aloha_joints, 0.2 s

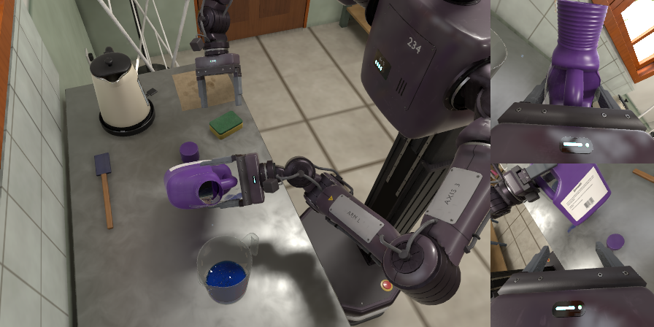R joints 36 67 -30 108 -75 16 -108, 466 -212 215, 13 66 -74, 79 -52 -32, 91. L joints 63 35 -114 109 60 -50 92, 561 23 196, 95 -25 -17, -7 -73 68, 86. Torso joints 816. Camera 638 512 913, -19 -58 -79, -95 31 0
[1.094, 0.609, -1.987, 1.904, 1.047, -0.866, 1.612, 0.78, 0.635, 1.167, -0.523, 1.881, -1.314, 0.278, -1.882, 0.83, 0.816]

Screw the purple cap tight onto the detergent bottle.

[1.131, 0.606, -2.027, 1.932, 1.021, -0.843, 1.523, 0.64, 0.854, 1.085, -0.754, 1.767, -1.390, 0.173, -1.928, 0.83, 0.816]
